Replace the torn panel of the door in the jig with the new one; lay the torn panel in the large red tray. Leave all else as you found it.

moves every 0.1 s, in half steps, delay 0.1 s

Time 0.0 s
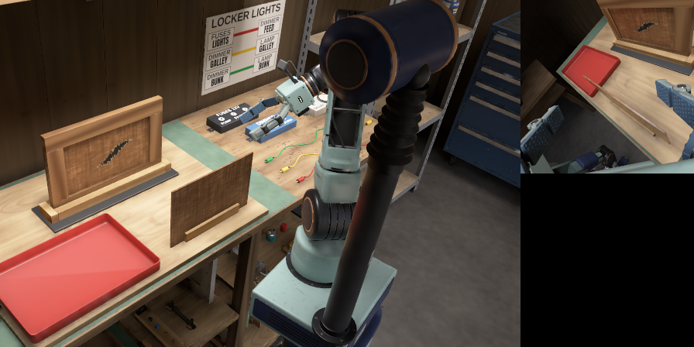C536 R514679544424557469482527595138e557590493

hold
B500498498
B501492494
B502484488
B503477482
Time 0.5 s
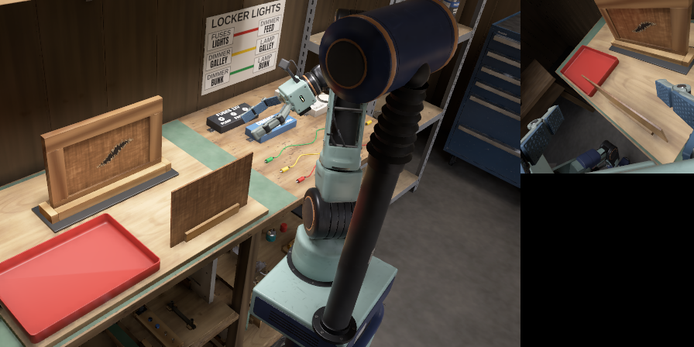C536 R516679547424558471483527595138e558590495

B504471477
B504469475
B504468475
B504470476
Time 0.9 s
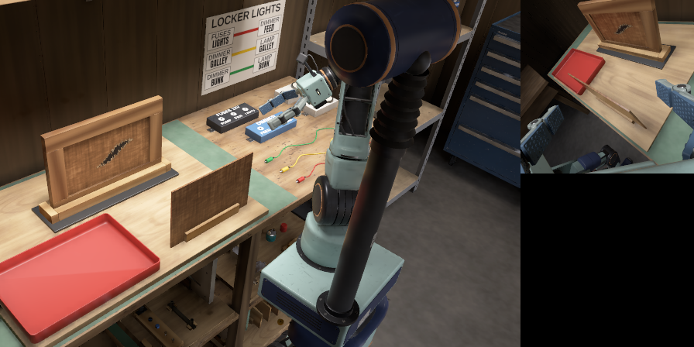C536 R526679559422557475489527596138e565590505

B503474479
B503480484
B502487490
hold
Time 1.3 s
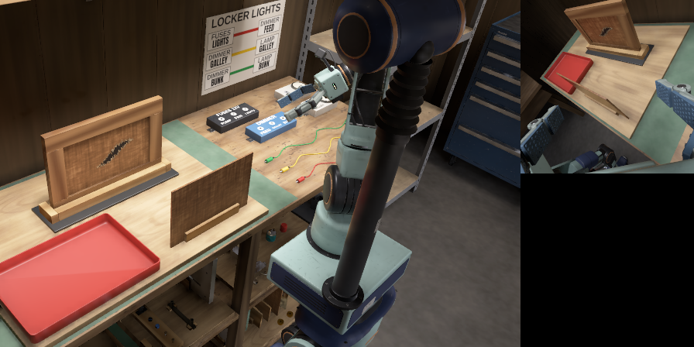C536 R539679573420557480495527596138e574590516

hold
hold
R482500494503496500460 B500499500
R464500488504490498460
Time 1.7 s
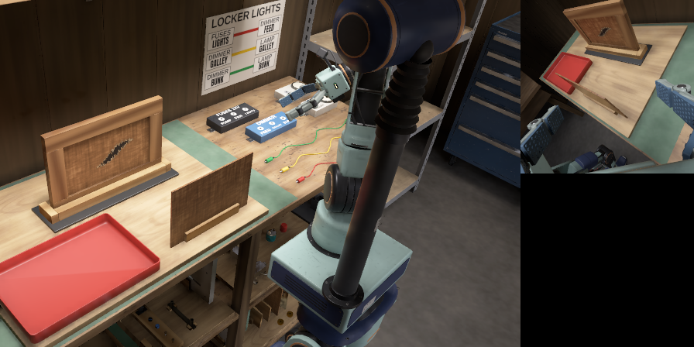C536 R539679573421558480495526596138e575590517

R440500477508484496460
R420500470511480496460
R406498462511476496460
R399498461512474494460
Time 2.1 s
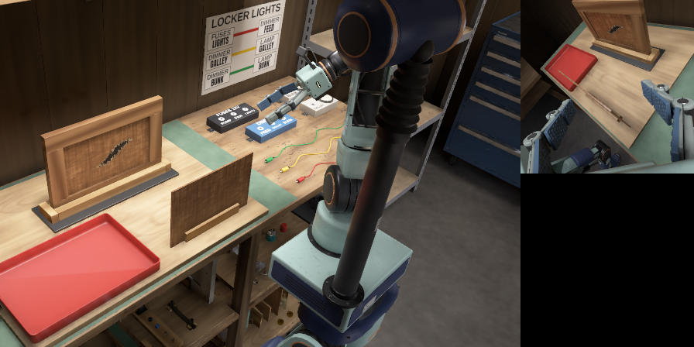C536 R525679568425561474483521596099e572589513

R399500461512472494462
R399498461514472495500
R399500461514474495500
R399498461514474495500
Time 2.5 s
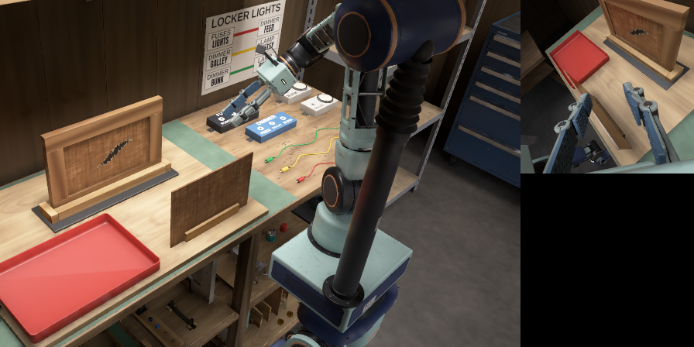C536 R503679560435567465464513592054e567588510

R399498461514474495500
R400500463512474494500
R401500463511474496500
R396500465512474497500
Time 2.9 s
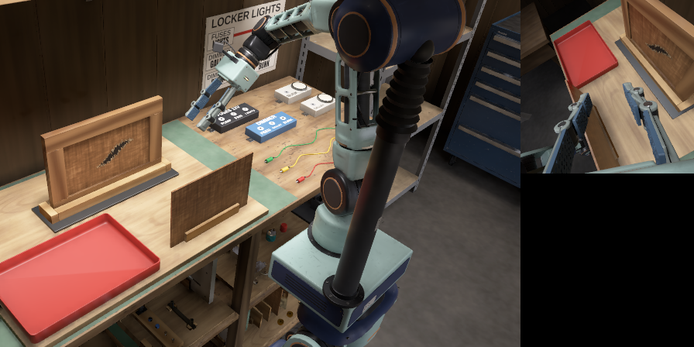C536 R481678551446574459446507584054e561589511

R396500472512478497500
R396500482512480497500
R394500495510482497500
R392500507507486498500
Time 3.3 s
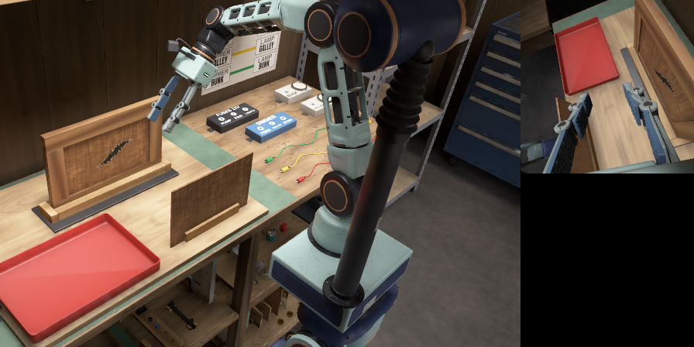C536 R458678546456579457432502573054e550593517

R396502525504492501500
R401504535503496502500
R407504540502498501500
R415504539502498501500
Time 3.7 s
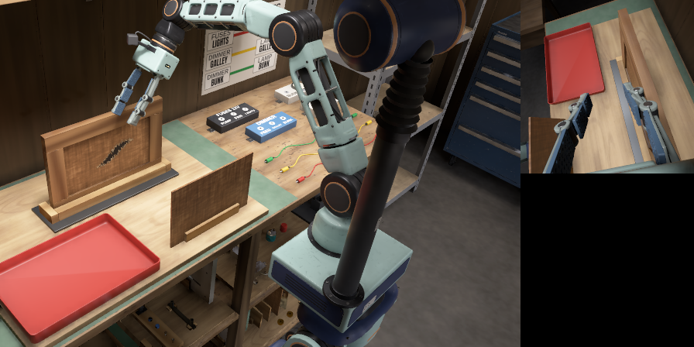C536 R435679551460581457427501568054e533605527

R435502533
R456502525
R480500513
hold
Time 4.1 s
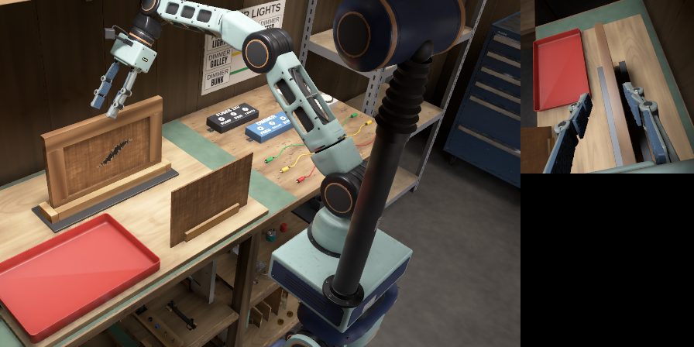C536 R422679557461581457426500567054e520619534

hold
hold
hold
hold
R499500502
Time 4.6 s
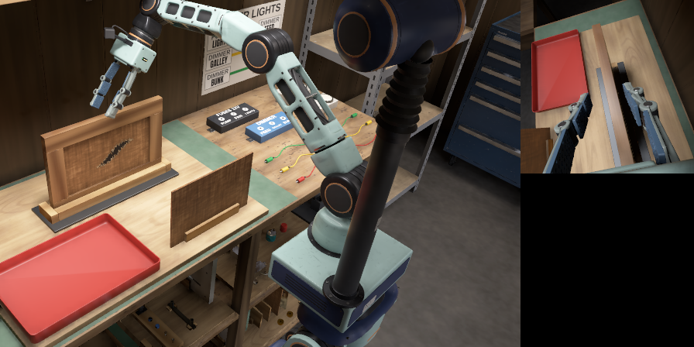C536 R422679557460581457427500568054e520620534

hold
R500500503
hold
hold
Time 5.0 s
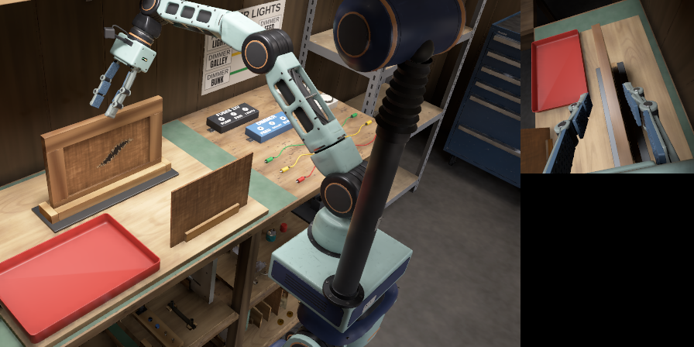C536 R422679558460581457427500568054e520620534

hold
R502512507
R505526514
R503546512
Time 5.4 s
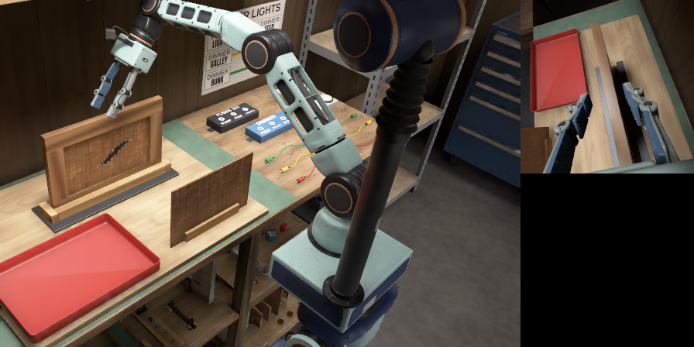C536 R422681558460581457427500568054e520620534

R501556506
R498552499
R500538500500502500500
R500520500
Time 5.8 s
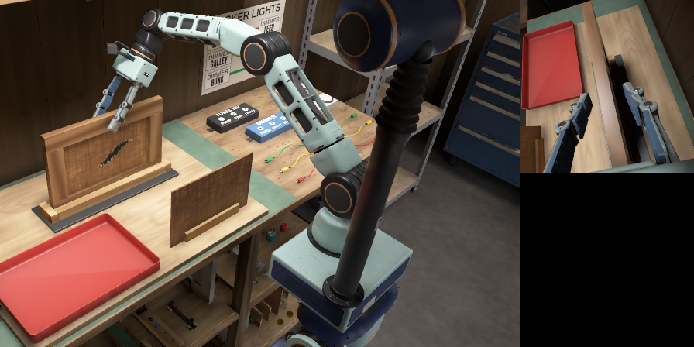C536 R423691560460581457427500568054e519622536

hold
hold
R500500500500500500460
R500500500500500500460
R500500500500500500460
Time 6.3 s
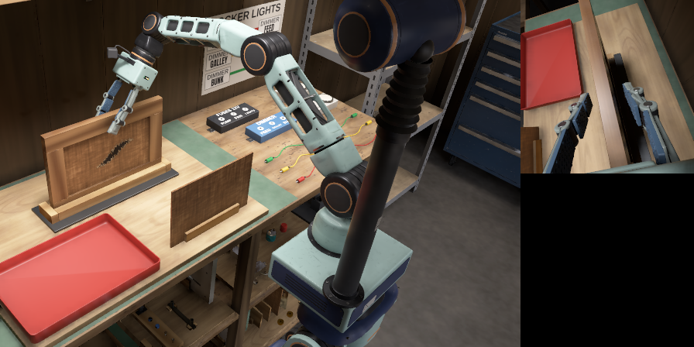C536 R423693560460581457427500568054e519622536

R500500500500500500460
R500500500500500500466
hold
hold
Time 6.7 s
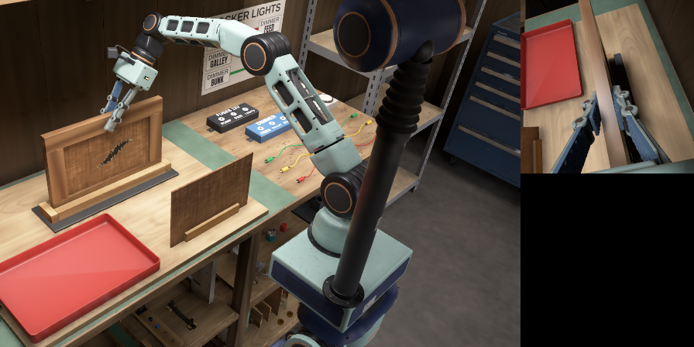C536 R423693560460581457427500568019e519623536

hold
R500498500
R501484498
R503468500
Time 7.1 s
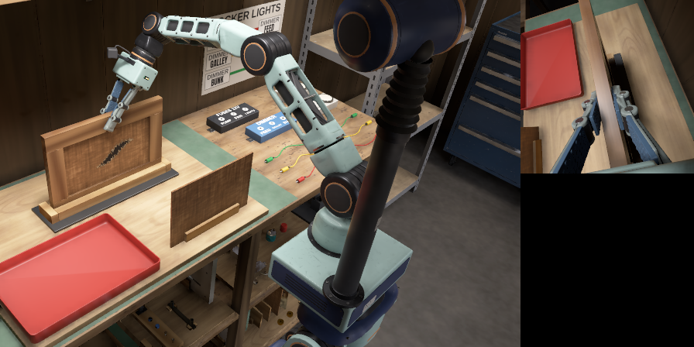C536 R423693560460581457427500568018e519622536

R510456493
R522456487
R549476475
R570502467
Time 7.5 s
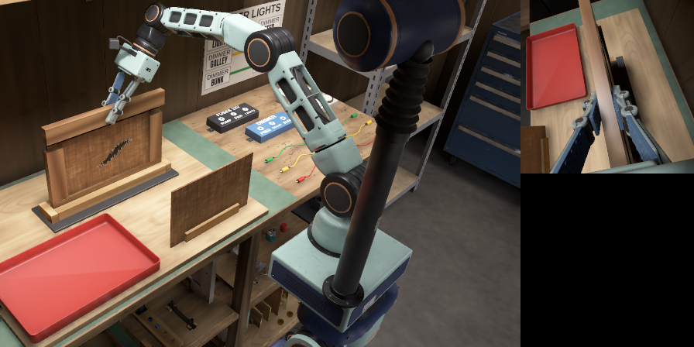C536 R425685558459581457427500569018e522618534

R579534475
R574558488
R565576504
R559582512
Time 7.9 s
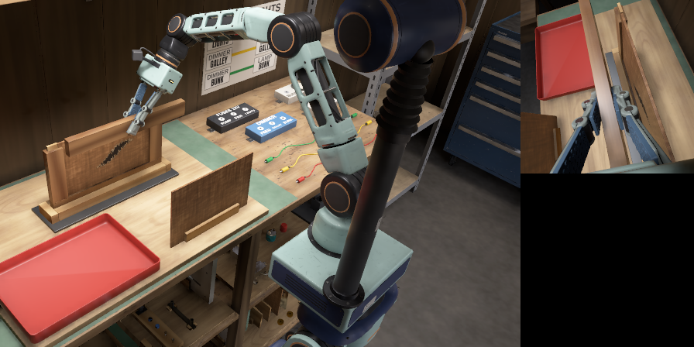C536 R439690553459581458427499569018e533606530

R556584512
R556584512
R558584513
R558586513
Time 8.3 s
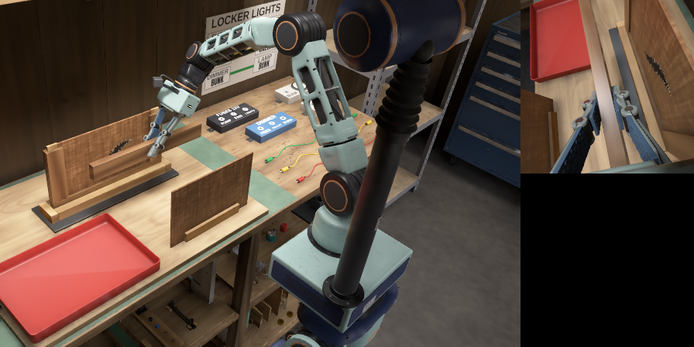C536 R452708555459580457427500568018e536608534

R558586513
R555582514
R546584509
R531580506
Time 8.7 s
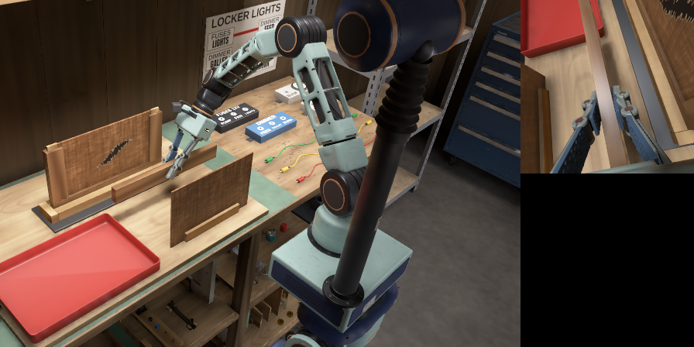C536 R466729558460581457427500568018e538613542

R515564504
R504546501
R502532501
R500524500
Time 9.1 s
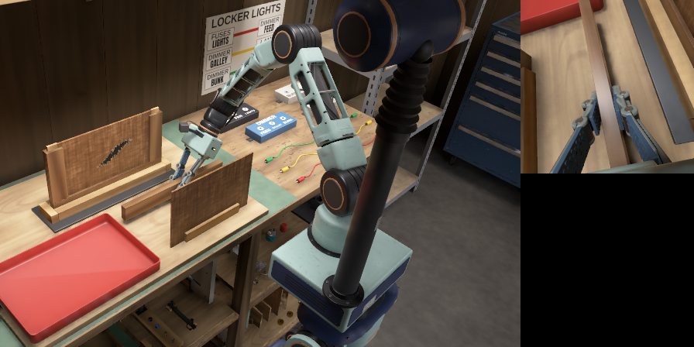C536 R470743559460581456427500568018e537620548

R502512501
hold
hold
R500506500501500498523
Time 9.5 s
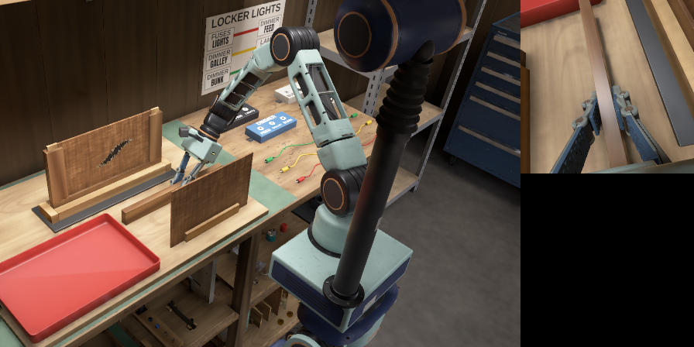C536 R470746559460581457427500568018e536622549

hold
hold
hold
hold
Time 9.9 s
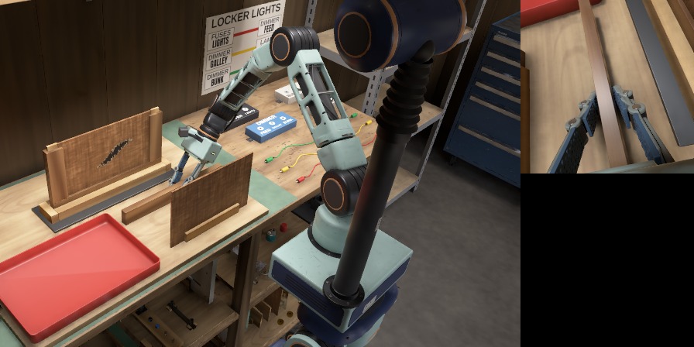C536 R470746559460581457427500568037e536621549

R503504500
R503496500
R503482500
R500460500
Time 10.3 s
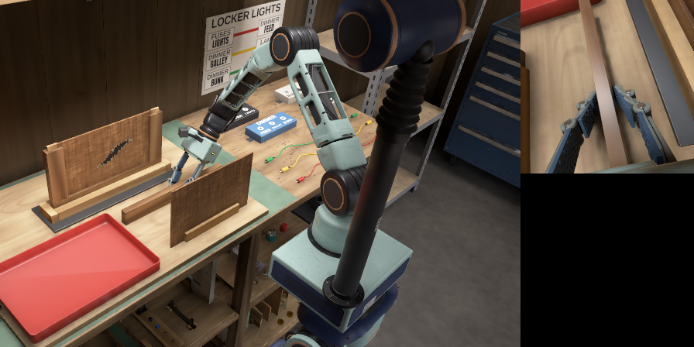C536 R470746559460581457427500568038e536621549

R500438500
R492420501496500502500
R477412500491500508500
R463412502486500512500
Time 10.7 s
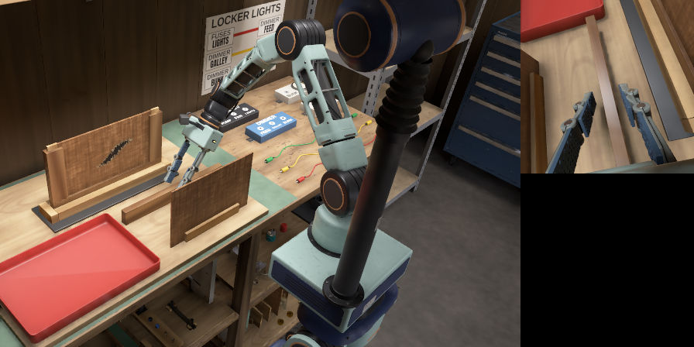C536 R470734559460581457427500568041e539614544

R455412503484500515500
R454414505482500517500
R452414504481500518500
R449414504481500518500
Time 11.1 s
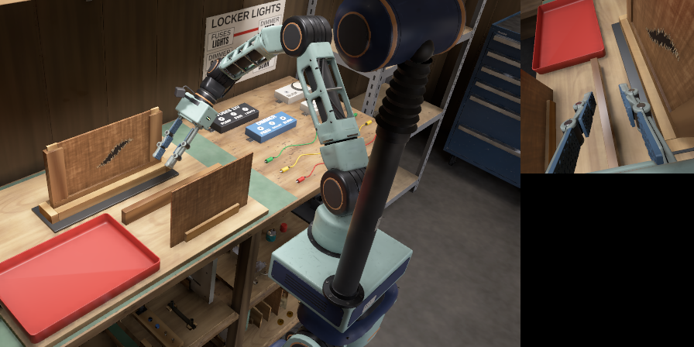C536 R461714560452571449427500568041e541612543

R452414504481500518500
R447418510480500517500
R440428520481500518500
R436450532482500517500
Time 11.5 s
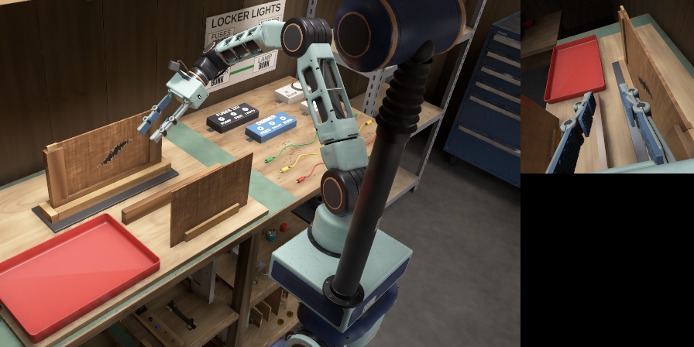C536 R451698561445559441427500568041e541615546

R436476542485500514500
R447496540489500512500
R460504533
R477504520496502505500
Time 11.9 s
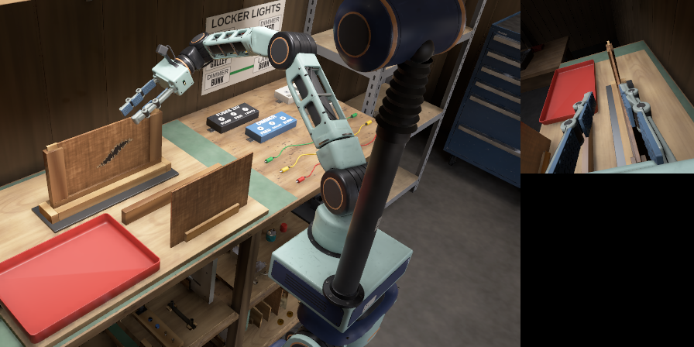C536 R437689569440545434426501568041e535628554

R490502510
hold
hold
hold
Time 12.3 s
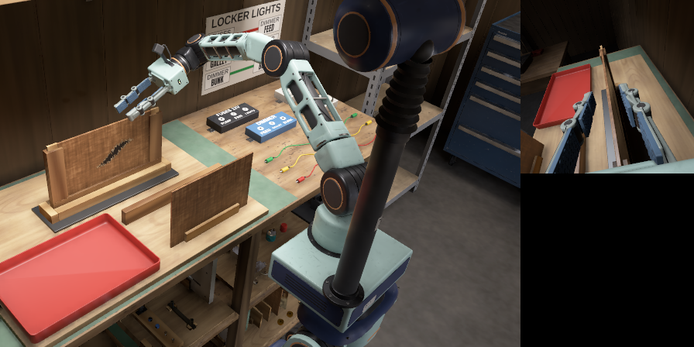C536 R434689572438542434427500568041e533633556

R498514496
R496528495
R496542495
R498548499
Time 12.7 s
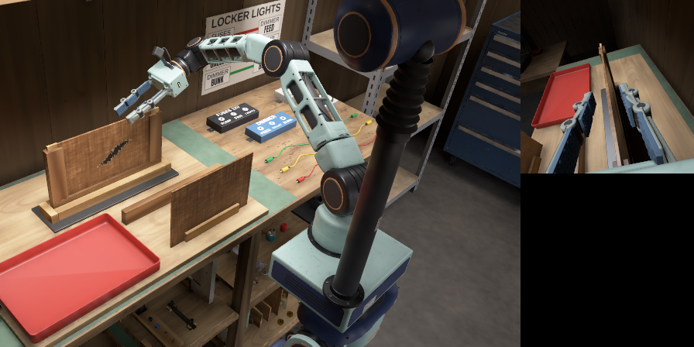C536 R433692571438542434427500568041e533634556

R500544500
R500534500
R500518500
hold
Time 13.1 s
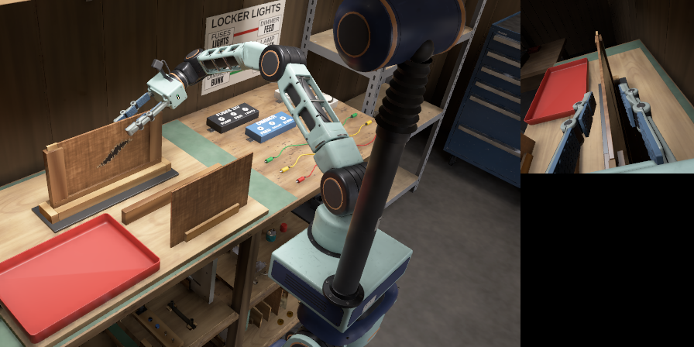C536 R433701571438542434427500568041e532638558

hold
R500500500500500500460
R500500500500500500460
R500500500500500500460
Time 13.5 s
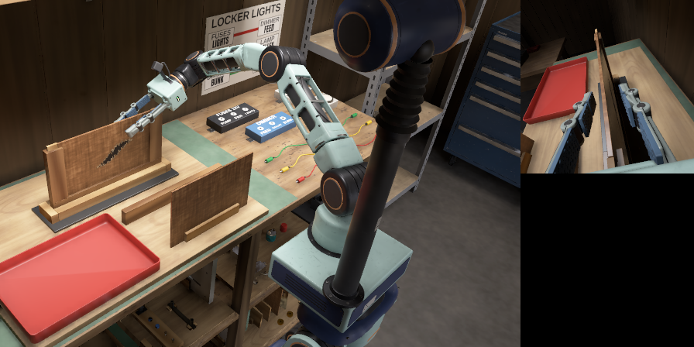C536 R433702571438542434427500568040e532638558

hold
hold
hold
hold
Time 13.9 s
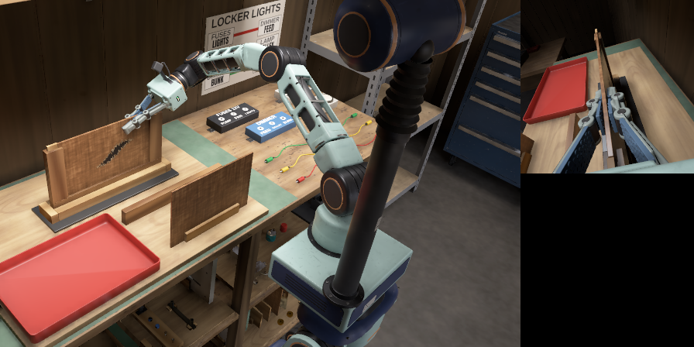C536 R433702571438542434427500568004e532638558

hold
R500496500
R500484500
R500466500
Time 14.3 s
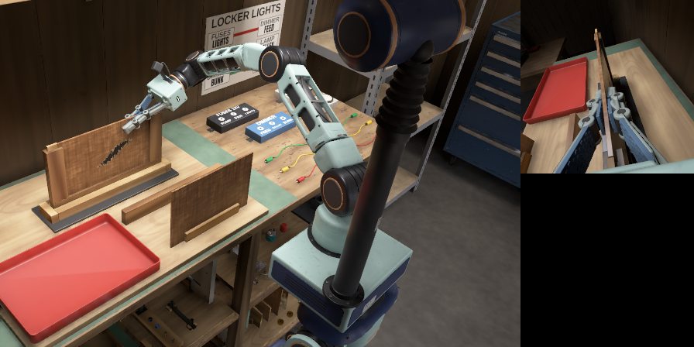C536 R433702571438542434427500568004e532638558

R501444498
R501424498
R500410500
R500404500
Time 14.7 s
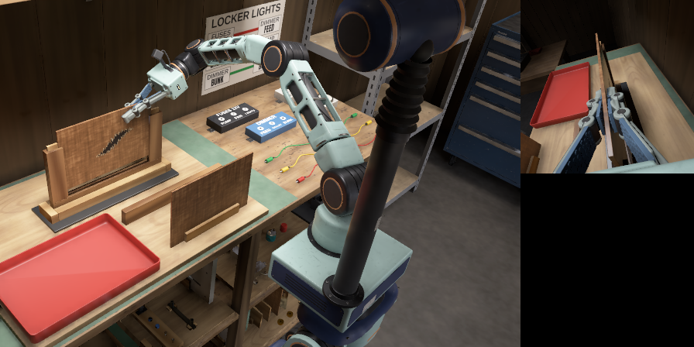C536 R433691571438543434427500569004e533632555

R500400500
R501402498
R501412498
R500426500
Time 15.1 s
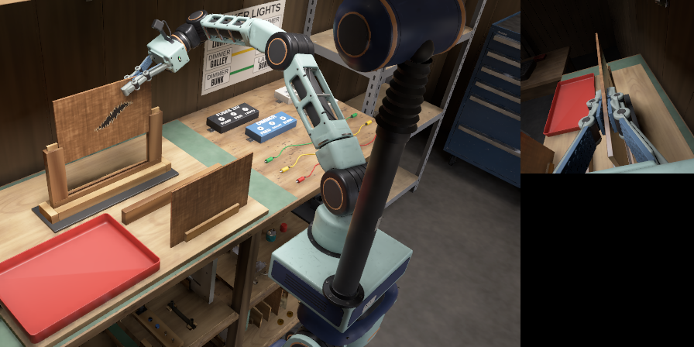C536 R433670571438543434427500569004e534626552

R500442500
R501456498
R507468490
R516476479
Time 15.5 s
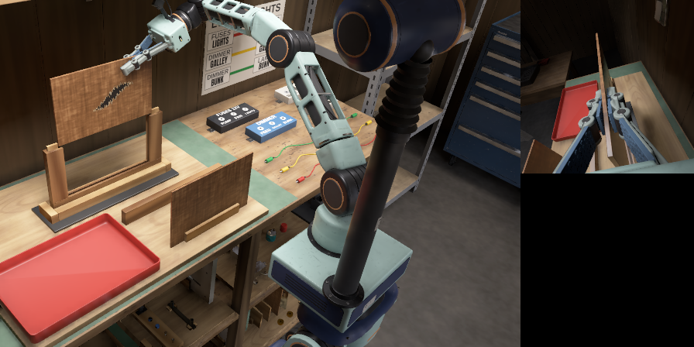C536 R433657571438543434427500569004e534624550

R529486459
R535500441498498499500
R528522426494498495500
R513540420490498490500
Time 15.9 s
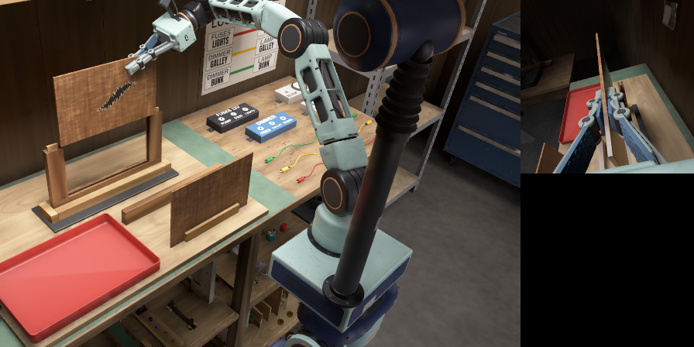C536 R439654562438542434427500569004e541613544

R497550418488498486500
R489556414486498485500
R488560416486500485500
R489558419486500485500
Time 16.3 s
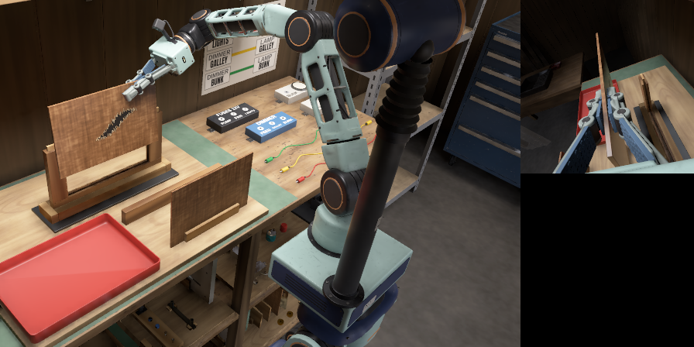C536 R439664544442541430428513568004e542607538

R488558416485498484500
R487558418485498484500
R487558418486500485500
R490558417486500485500
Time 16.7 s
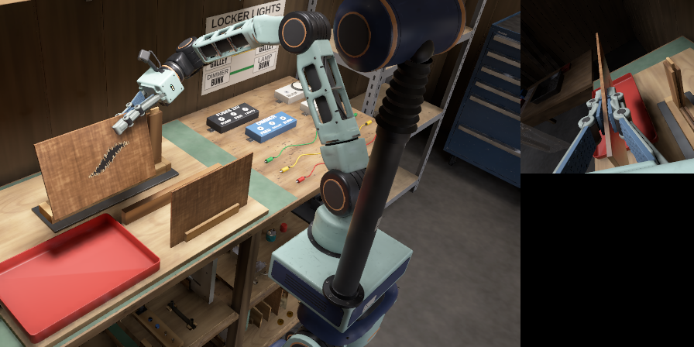C536 R437676528446541426429527566004e538607535

R490558417486500485500
R487558418485500486500
R488558416485500486500
R489558419486500485500
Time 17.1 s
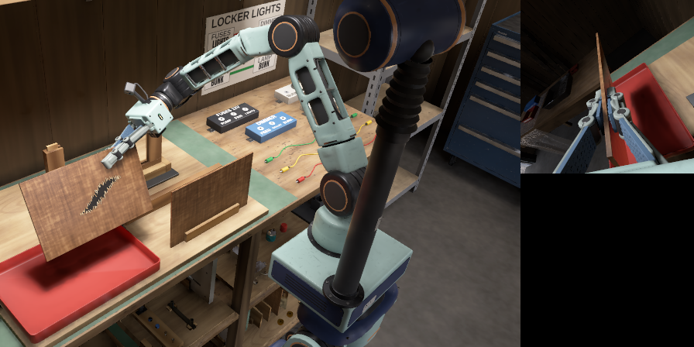C536 R434690507451538421434543562004e532610534

R489554422486500485500
R490548430488500486500
R493538450492500491500
R496524465494500495500
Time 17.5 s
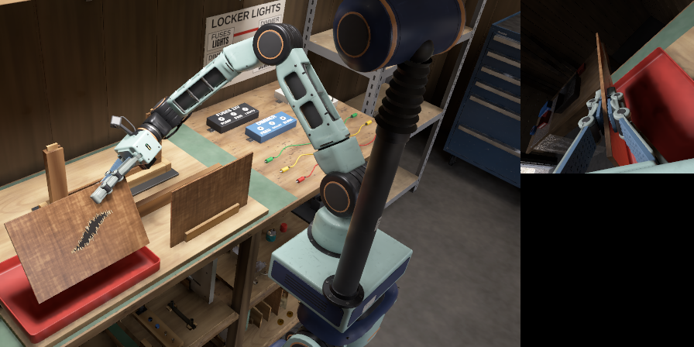C536 R432701492455535418439554557004e524616534

R499512482495500496500
hold
hold
hold
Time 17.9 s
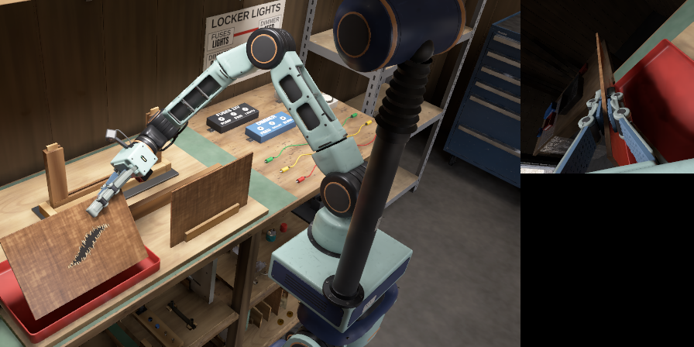C536 R431706485456534417441559555004e522618534

R495506506494500495500
R490516510488500489500
R490536510487500490500
R494550505492500494500
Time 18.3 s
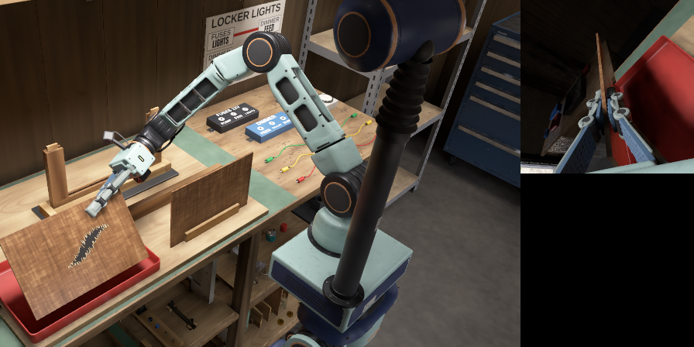C536 R430708487458532415444565552004e520621535

R498554503
R499546502
R500536500
R500526500
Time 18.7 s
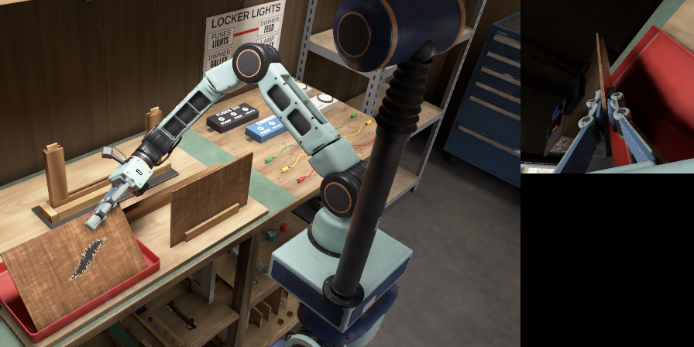C536 R429719487459531414445567550004e515630539

hold
R502504501500500500540
R502502501502500501540
R500502500500500500540
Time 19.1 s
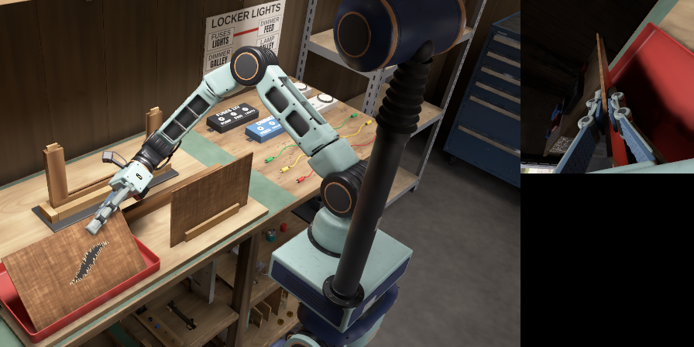C536 R429722487459531414446567550009e514633540

R500498500500500500540
R500500500500498500528
hold
R500500500500500500500
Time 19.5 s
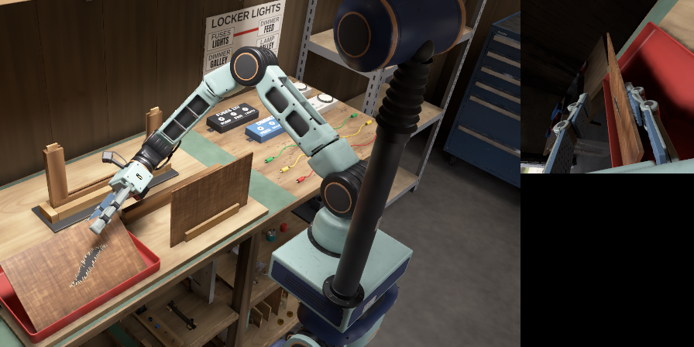C536 R429722487459531414445567550056e514633540

hold
R500500500502500501500
R496510502510496500500
R492522507519492502500
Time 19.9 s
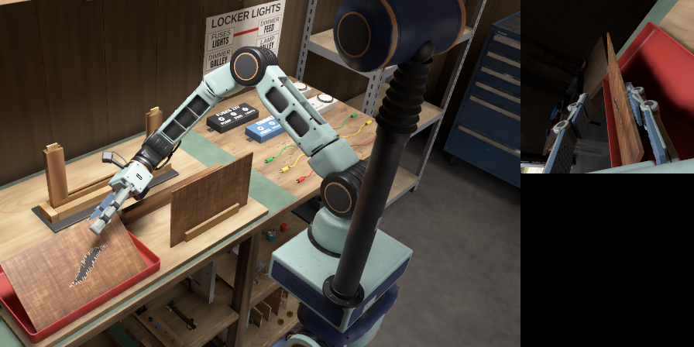C536 R429722487459531414445567550055e514633540

R488532509526488502500
R487538510532486501500
R486540509534486501500
R487542510534486501500
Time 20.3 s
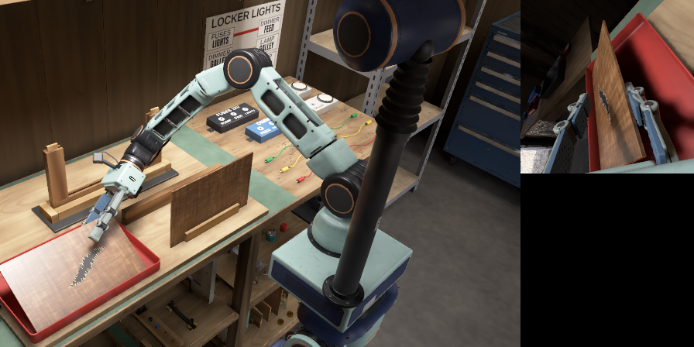C536 R427729490467548419439554558056e510632535

R486544512533488500500
R484544511532490501500
R486540509529490502500
R487534510523492500500
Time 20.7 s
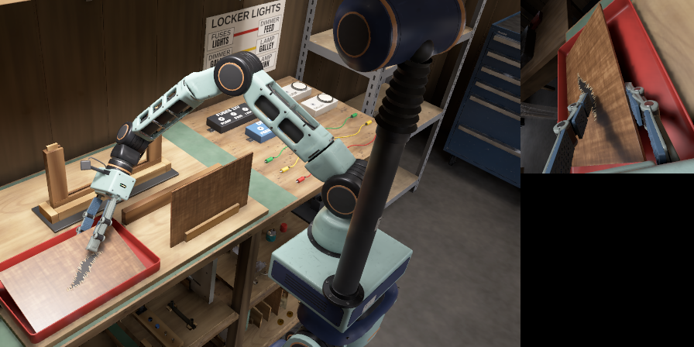C536 R424738492473565429434541563056e505632527

R486524512513496500500
R489512512
R494504508
hold
